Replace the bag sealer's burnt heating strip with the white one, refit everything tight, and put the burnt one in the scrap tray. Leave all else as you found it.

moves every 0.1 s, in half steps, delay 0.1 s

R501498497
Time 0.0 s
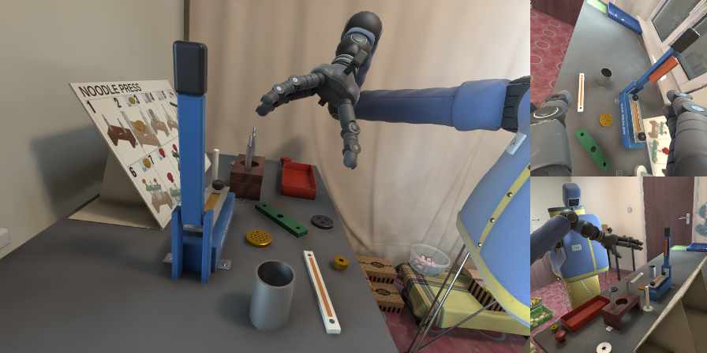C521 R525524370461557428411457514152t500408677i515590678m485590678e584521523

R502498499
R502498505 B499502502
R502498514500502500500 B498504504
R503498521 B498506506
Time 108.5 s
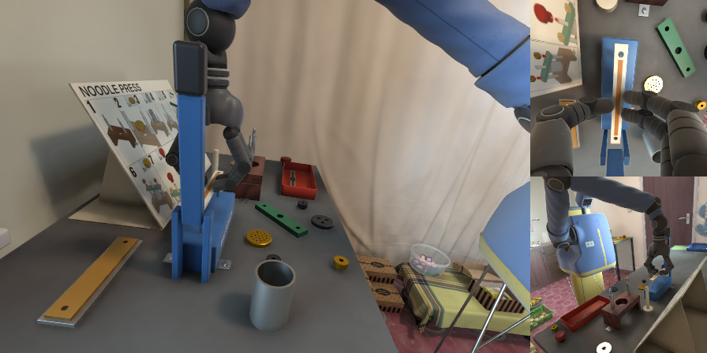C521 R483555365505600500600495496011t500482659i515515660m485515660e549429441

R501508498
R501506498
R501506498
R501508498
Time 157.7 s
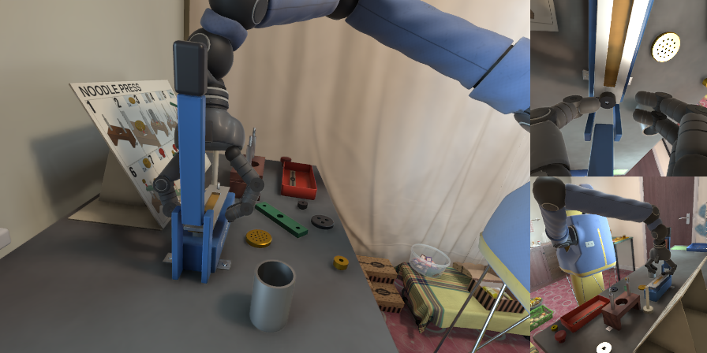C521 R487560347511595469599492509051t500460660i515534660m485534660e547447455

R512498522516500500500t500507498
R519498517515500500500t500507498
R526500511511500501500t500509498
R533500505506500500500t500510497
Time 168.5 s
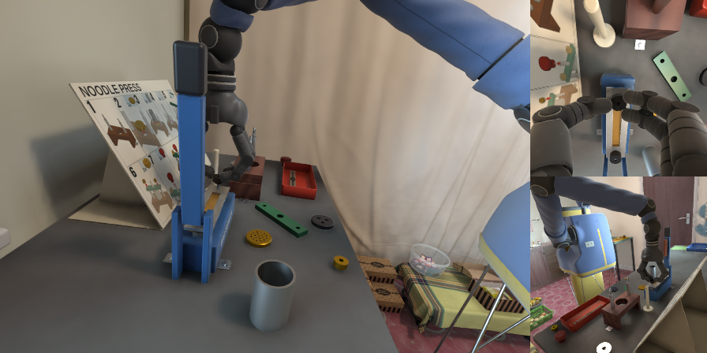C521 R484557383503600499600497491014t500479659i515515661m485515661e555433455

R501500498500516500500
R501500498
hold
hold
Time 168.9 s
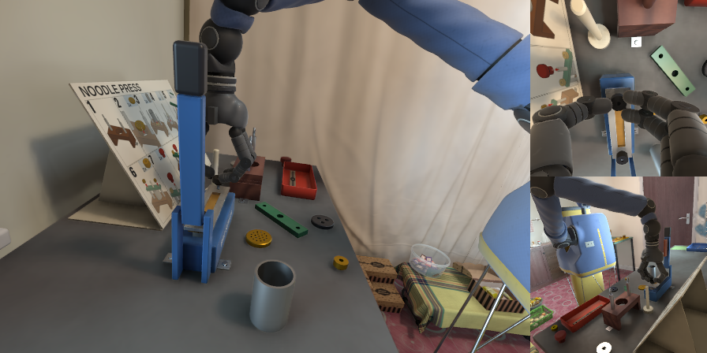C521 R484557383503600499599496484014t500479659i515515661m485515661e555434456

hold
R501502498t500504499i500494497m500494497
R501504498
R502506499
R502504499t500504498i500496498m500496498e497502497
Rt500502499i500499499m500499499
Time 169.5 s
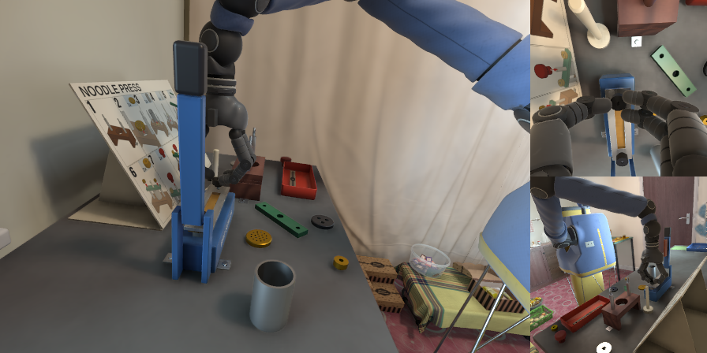C521 R484559383504600499599496484013t500478659i515514660m485514660e555435456

Rt500499499i500501500m500501500
Rt500498499i500503500m500503500
Rt500496500i500505500m500504500
Rt500495500i500506500m500505500
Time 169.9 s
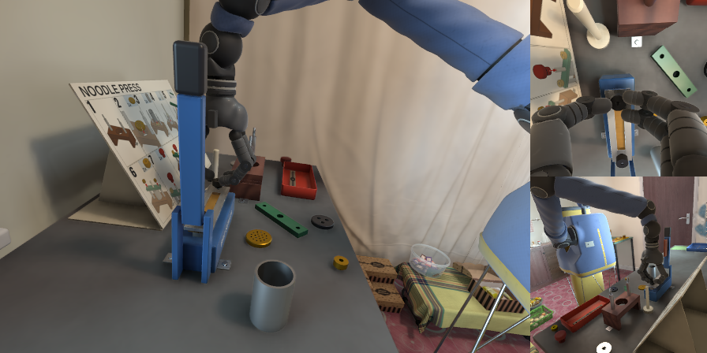C521 R484559383504600499599496484016t500477659i515516660m485516661e555435456

Rt500492500i500511500m500511500
Rt500496500
hold
hold
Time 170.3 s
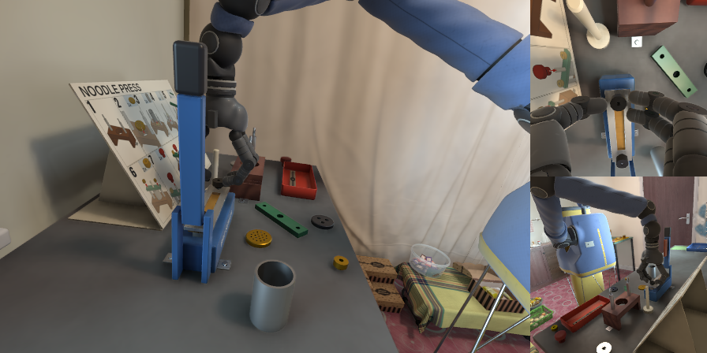C521 R484559383504600499599496484033t500471659i515526660m485526660e555435456

hold
hold
R501498498
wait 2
R505498472501494496500t500499500i500501500m500501500
R511500451499488490500
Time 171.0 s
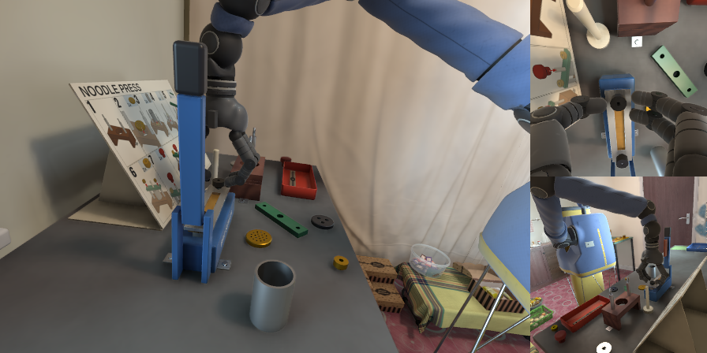C521 R484559381505600499599495486035t500471659i515528661m485528661e554435454

R527500455499484488500
R540500479499484490500t500499500
R533498499500490494500
R515498510
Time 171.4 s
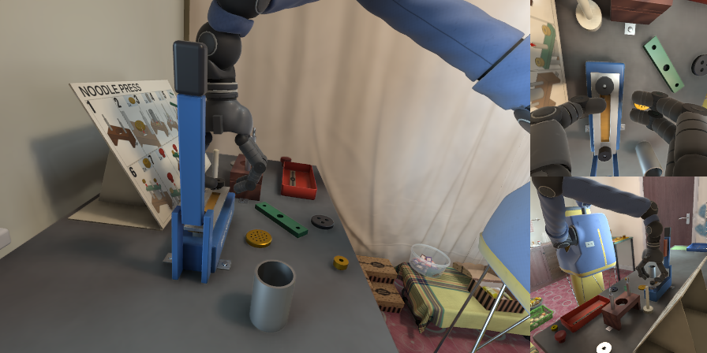C521 R491559376512599500599488496036t500470659i515529661m485529661e552434451

R494498516
R482498517
R482498526
R488500532e505500509
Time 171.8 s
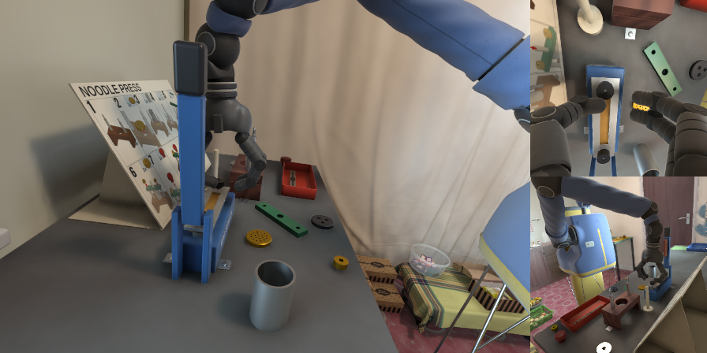C521 R488559378512599500599488497038t500468659i515529661m485529661e552434451

R498500538
R507500531
R515500525t500504499
R522500521t500506499
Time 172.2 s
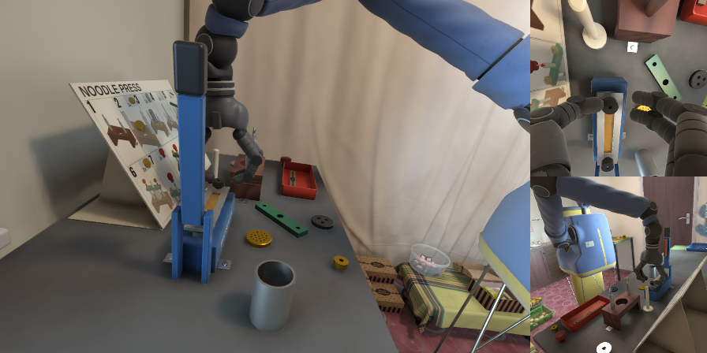C521 R488559385512599499599488496041t500466659i515529661m485529661e554434454

R531500514t500507498
R533500507t500508498
R524498506
R508498508t500504499
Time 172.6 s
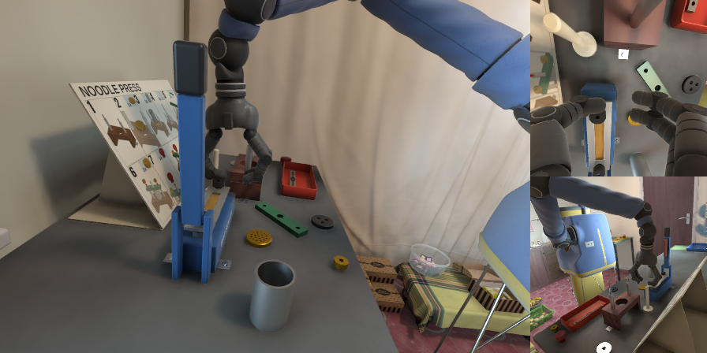C521 R494559388512599500599488496034t500472658i515529661m485529661e558434460

R474498505t500500501
R448498493t500497501
R450500460e463506448
R471498431
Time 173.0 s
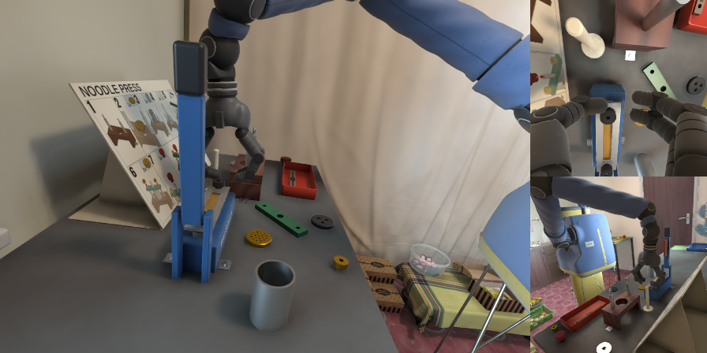C521 R487560388512599499599488496035t500471659i515529661m485529661e555434457

R512496430
R544496448
R542498480
R520498505
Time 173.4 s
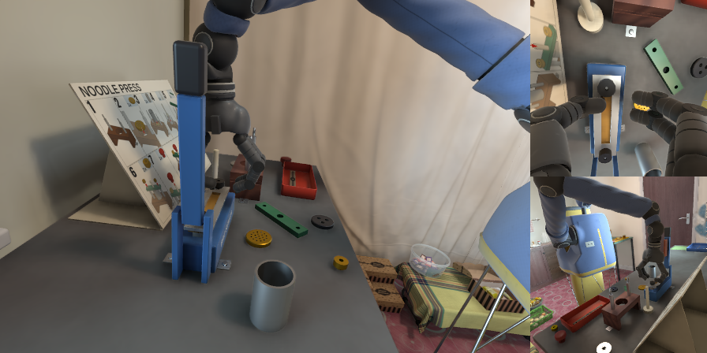C521 R490559376512599500599488496036t500470659i515529661m485529661e552434450

R496500516
R482498517
R482498526t500499500
R490498532
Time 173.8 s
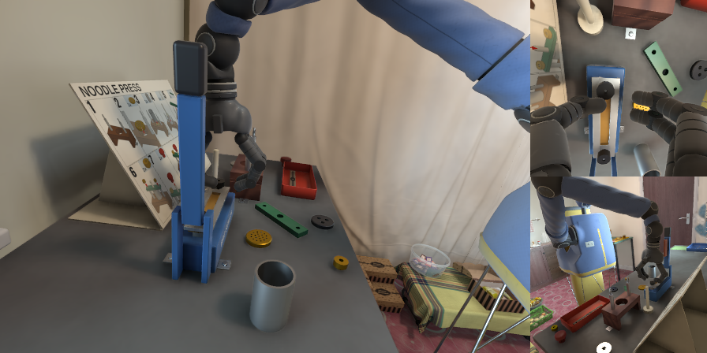C521 R488559378512599500599488497038t500469659i515529661m485529661e552435451

R498500538e509502516
R507502533e511500518
R515500525t500504499
R524500518t500505499
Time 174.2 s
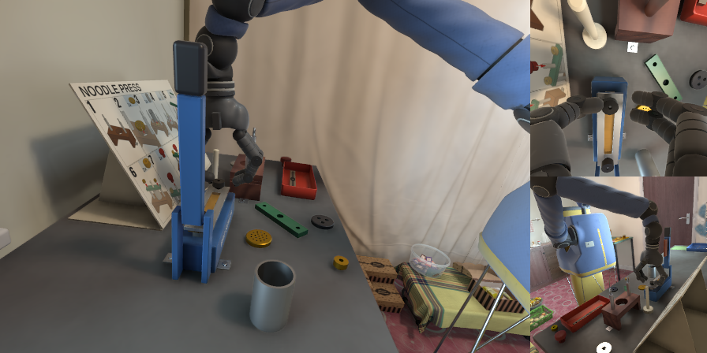C521 R488559386512599499599488496041t500465659i515529661m485529661e555434455

R530500512t500507499
R533500507t500508498
R525498508t500507498
R510498508t500506498
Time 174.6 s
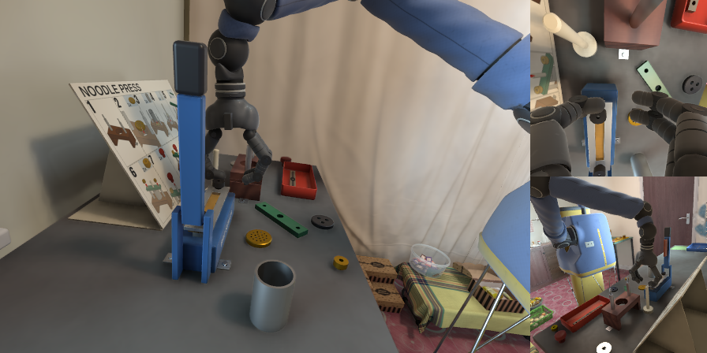C521 R493560389512599499599488496035t500471658i515529661m485529661e558434460

R476498504t500502500
R450498499t500498501
R460500497t500496501
hold
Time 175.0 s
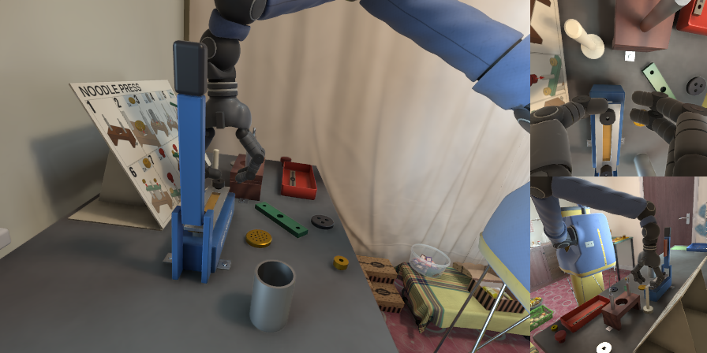C521 R487560389512599500599488496034t500472658i515529661m485529661e556434457

hold
hold
hold
hold
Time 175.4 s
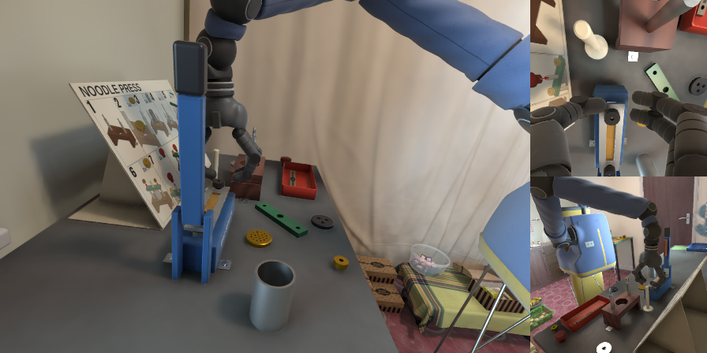C521 R487560389512599500599488496037t500470658i515529661m485529661e555435456

R487498462
R483496430e468504451
R511498426e477500461
R543498447e496500495
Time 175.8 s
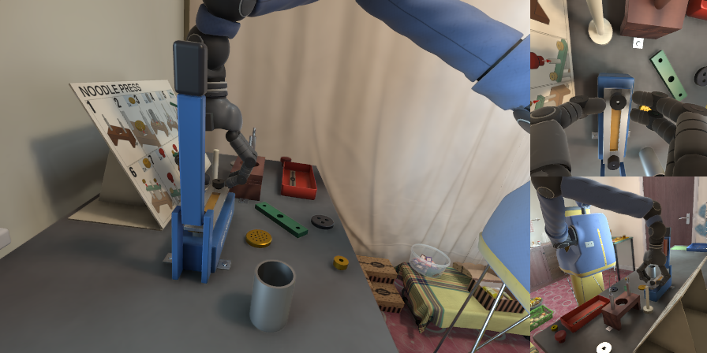C521 R484560380512599500599488496037t500470658i515529661m485529661e551435451

R544496479e506502515
R521496507e507504517
R497498518e503506510
R483500519e499506502
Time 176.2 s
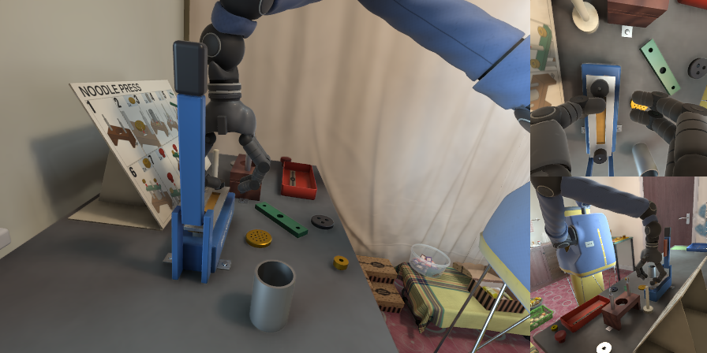C521 R490559377512599500599488497037t500470658i515529661m485529661e552434451

R482500526
R488500532
R498500538
R507500533t500504500
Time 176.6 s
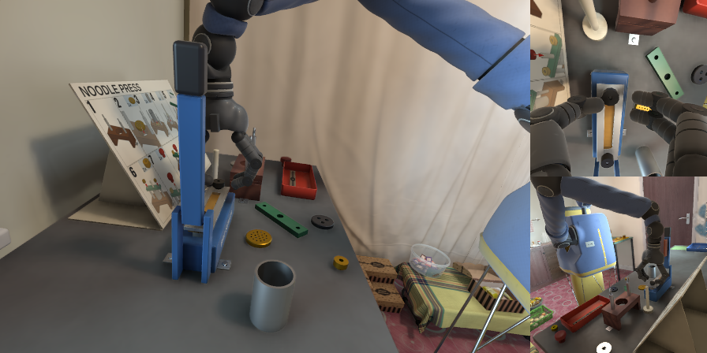C521 R487560383512599500599488497040t500466659i515529661m485529661e553434453

R516498527
R522498519t500506499
R530500512t500507498
R533500507t500508497
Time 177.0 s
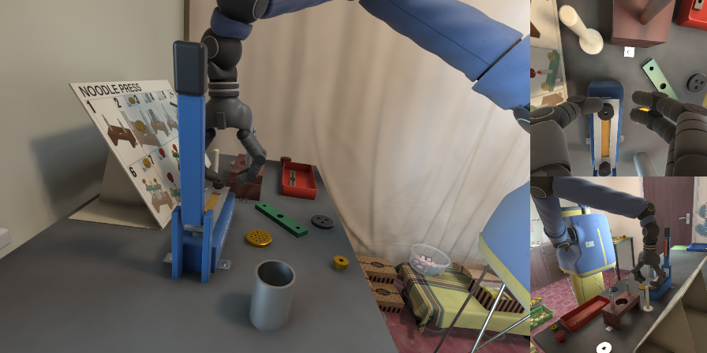C521 R490560387512599500599488496040t500466660i515529661m485529661e555434457

R524498506
R510498508t500505498
R476498504t500501500
R446498494t500498501e474506466
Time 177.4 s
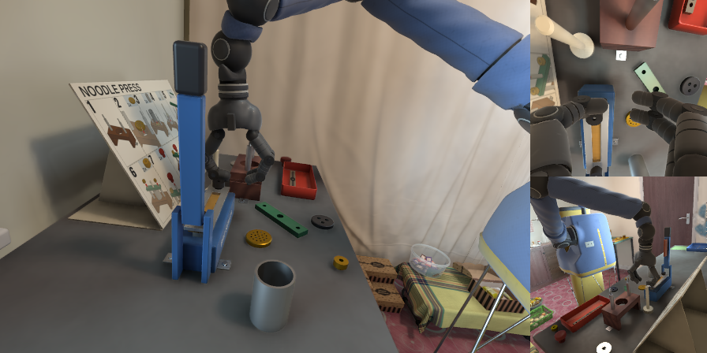C521 R492560389512599500599488496033t500473657i515529661m485529661e557435459

R448500460t500497501e463506448
R471498431t500497501e462506444
R512496430e477504469
R544496448e497502497
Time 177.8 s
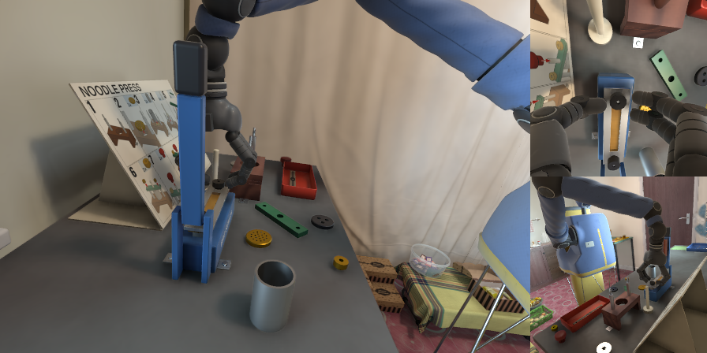C521 R485560379513599500599487496036t500470659i515529661m485529661e551435449

R542498480e506502513
R520498505
R496498516
R484500519
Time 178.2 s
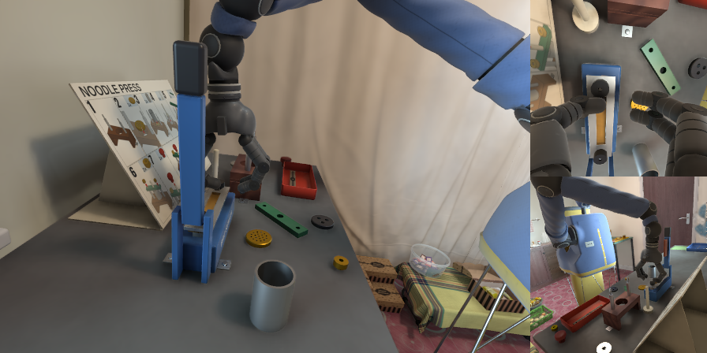C521 R491560377512599500599488496036t500470659i515529661m485529661e552434451

R482500526
R488500532
R498498538
R507498533t500503499
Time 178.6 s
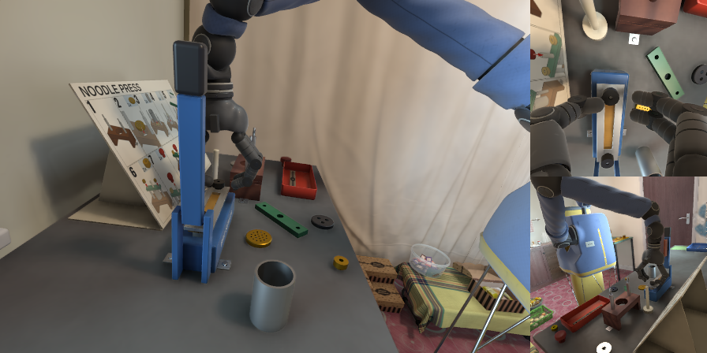C521 R487560382512599500599488497040t500466660i515529661m485529661e553435453

R516498527
R522500519t500505498
R530500512t500507498
R533498507t500508497
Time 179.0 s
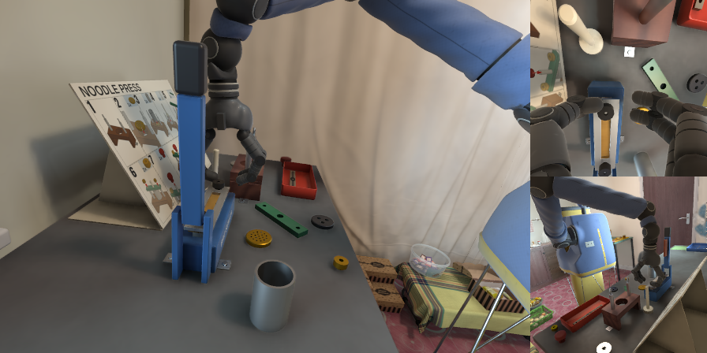C521 R491560388512599500599488496040t500466659i515529661m485529661e556435458

R524498506
R510498508t500506498e505498505
R475498507t500501500
R451496501t500498501
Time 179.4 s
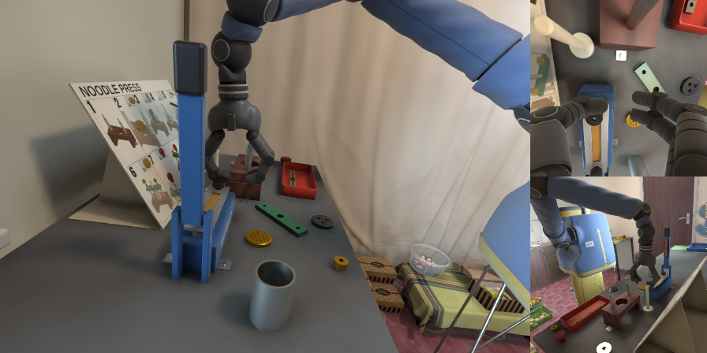C521 R492560389512599500599488496033t500473657i515529661m485529661e557434459

R460498499t500496501
Rt500497501
hold
hold
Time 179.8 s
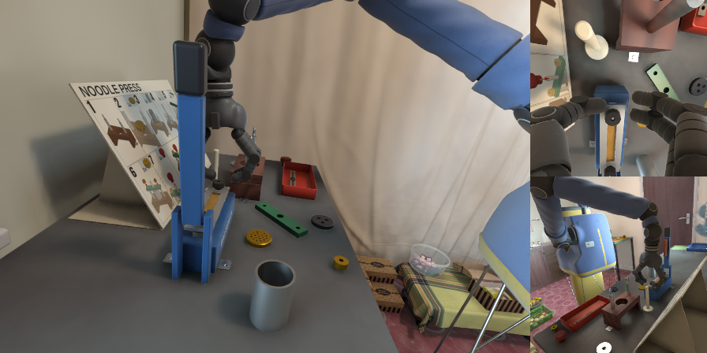C521 R486560390512599500599488496036t500470658i515529661m485529661e555435456

hold
hold
R487498475
R478498452
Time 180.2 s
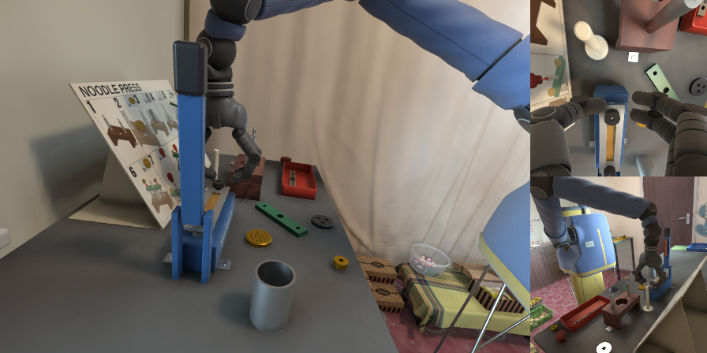C521 R485560388512599500599488496036t500470658i515529661m485529661e554435455

R489500439
R511500441e482502472
R533496456e495498491
R546494473e507498511
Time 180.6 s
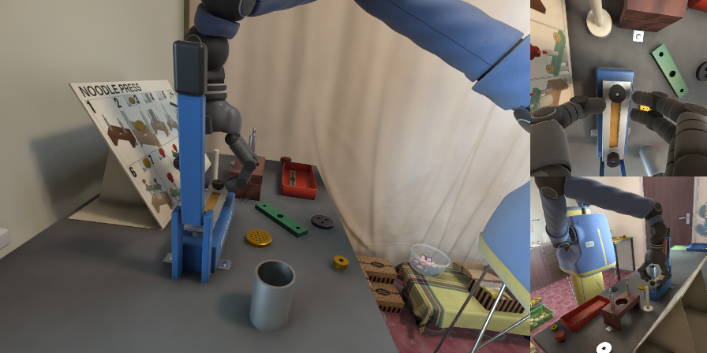C521 R487560377512599500599488496036t500470658i515529661m485529661e550435449

R536496494
R513500511
R492500517
R483498519
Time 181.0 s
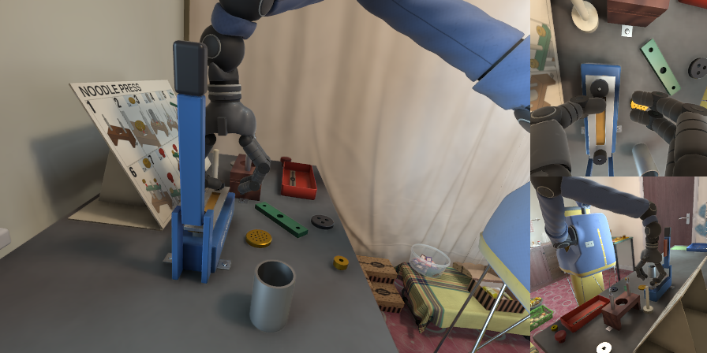C521 R490560377512599500599488497036t500471658i515529661m485529661e552435451

R482498526
R490500532
R498500538
R507500533
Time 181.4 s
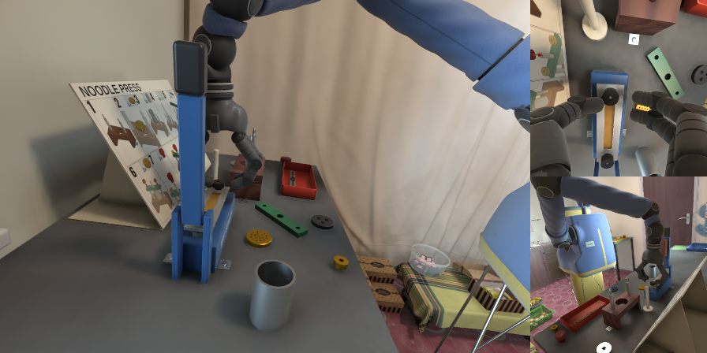C521 R487560382512599500599488497040t500466659i515529661m485529661e552435452

R517500524t500504499
R524498518t500505499
R530498512t500507498
R533500505t500508498
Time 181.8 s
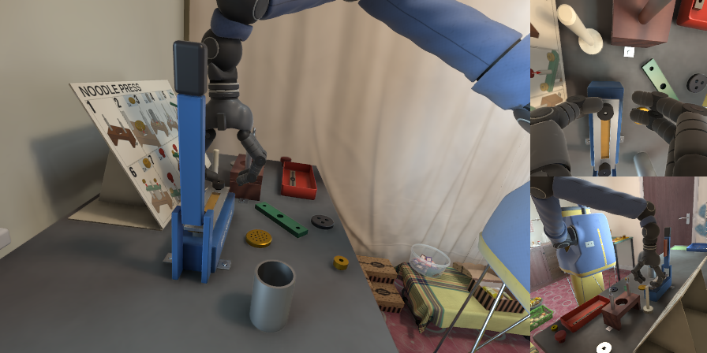C521 R490560387512599500599488496040t500466660i515529661m485529661e555435457

R524498506t500507498e510498512
R508498508e505498505
R475498507t500501500e491504490
R449498504t500497501e477510475
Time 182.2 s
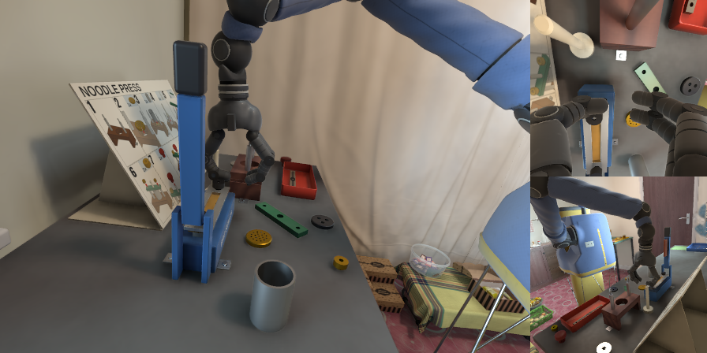C521 R492560389512599500599488496033t500473658i515529661m485529661e557434459

R460498499e480508479
Re492506492
hold
Rt500499500
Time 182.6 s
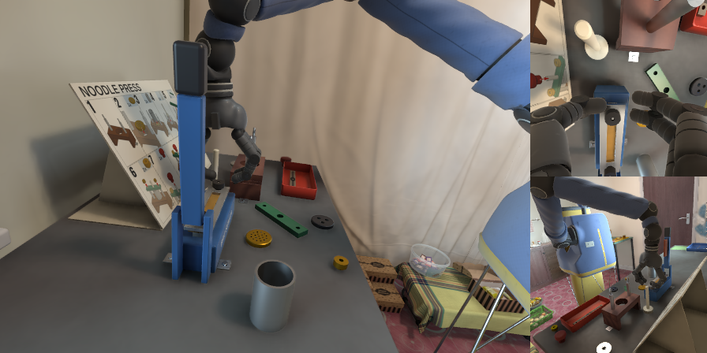C521 R487560390512599500599488496036t500470659i515529661m485529661e555435456

hold
hold
R487498475
R478498452
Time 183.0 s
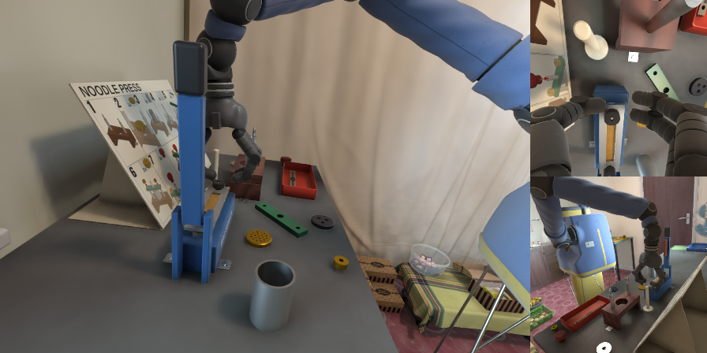C521 R486560388512599500599488496036t500470659i515529661m485529661e554435455

R492500442
R515500448
R524496475
R523496500
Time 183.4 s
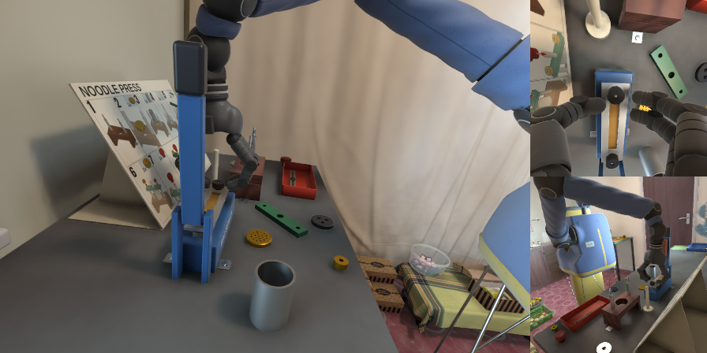C521 R486560379512599500599488496036t500470659i515529661m485529661e551436450

R511496518e509498516
R503500526e508500512
R504500530t500504499e509504516
R509500526e510506520
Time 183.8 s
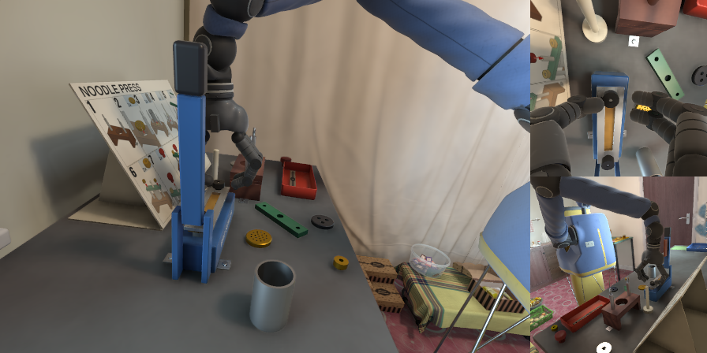C521 R487560383512599500599488496040t500466659i515529661m485529661e553435453

R517500524t500505499e510504522
R524500520t500506499e510504520
R531500514t500508498e512504522
R533500507t500509497e512504520
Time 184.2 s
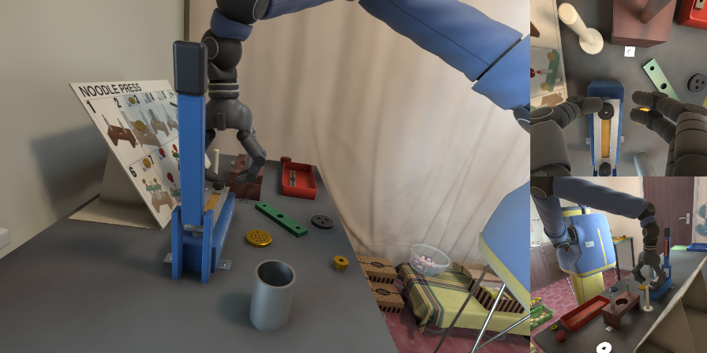C521 R491560388512599500599488496040t500466660i515529661m485529661e556434458

R526498505t500509497e509502516
R512498507e503504510
R477498506t500503499e489506491
R449500504t500497501e477510475
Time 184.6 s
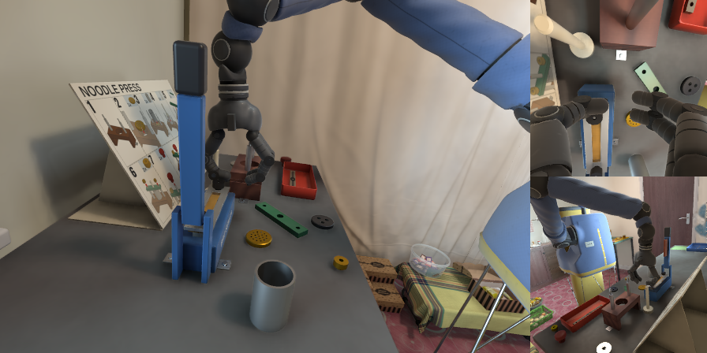C521 R492560389512599500599488496032t500474657i515529661m485529661e557434459

R460500499t500496501e482508478
R487498497t500496501
hold
hold
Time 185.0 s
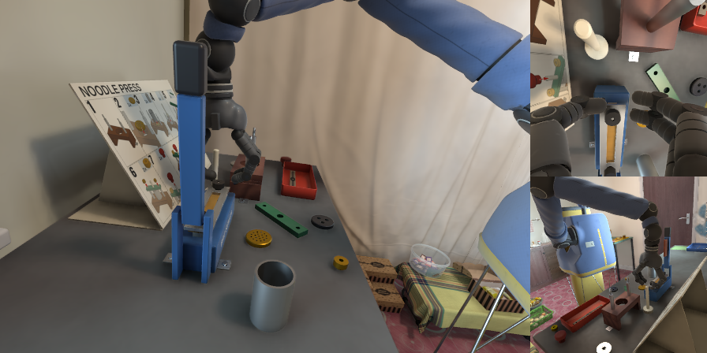C521 R486560390512599500599488496036t500470658i515529661m485529661e555435456

hold
hold
R487498475
R478498452
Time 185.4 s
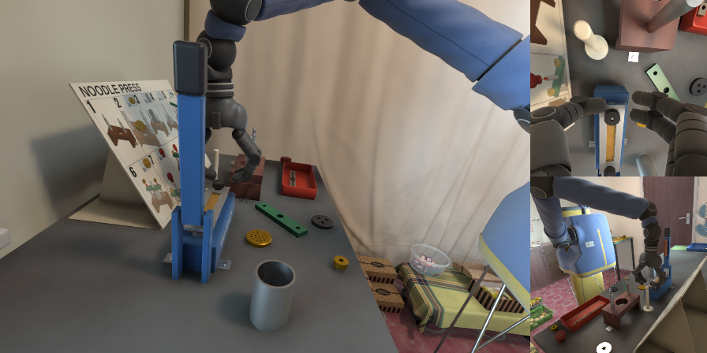C521 R486560389512599500599488496036t500470658i515529661m485529661e555435456

R492498442
R515498448
R526496474
R523496500
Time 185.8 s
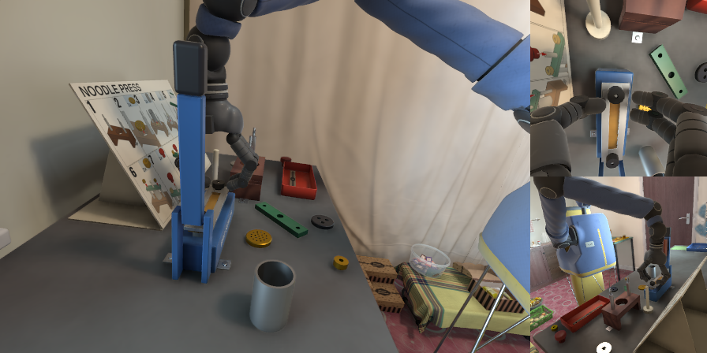C521 R486560379512599500599488496036t500470658i515529661m485529661e550436450

R511498516
R504500522
R503500524t500504499
R505498526t500505499e508500514
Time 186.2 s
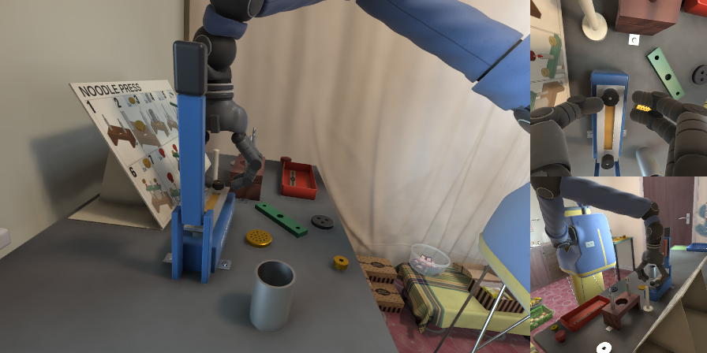C521 R487560382512599500599488497040t500466659i515529661m485529661e552436453

R511498524t500506499e508498514
R513498523t500506498e509502518
R506500523t500508498e506506515
R498502521t500509497e502506508
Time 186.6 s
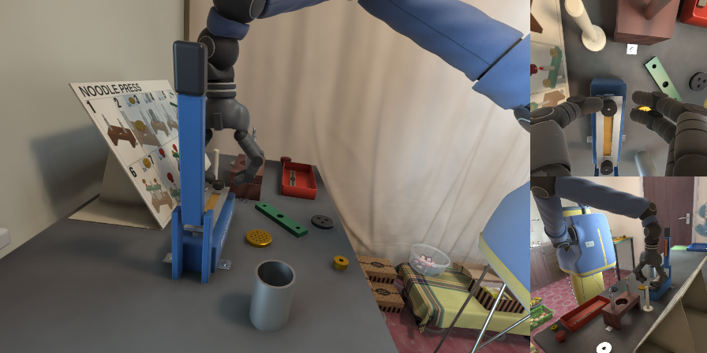C521 R488560387512599500599488496039t500468659i515529661m485529661e555435456

R493498512t500507497
R497498503t500499500
Rt500497501
Rt500496501
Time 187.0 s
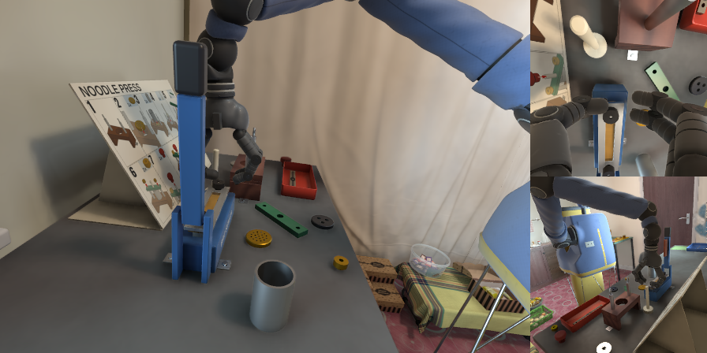C521 R487560389512599500599488496034t500472658i515529661m485529661e555435456

R502494499
R501480498
R501464498t500496500i500504499m500504499
R506458498499500502500t500492505i500512509m500512509
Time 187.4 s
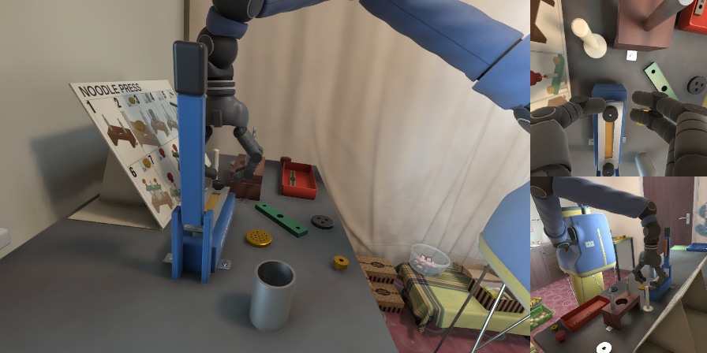C521 R487558389512599500599488496037t500469658i515529661m485529661e555434456

R512460499500500508500t500487514i500514516m500514516
R525460499501500518500t500487517i500510514m500510514
R536454496501500527500
R547446497501500533500i500503504m500504504
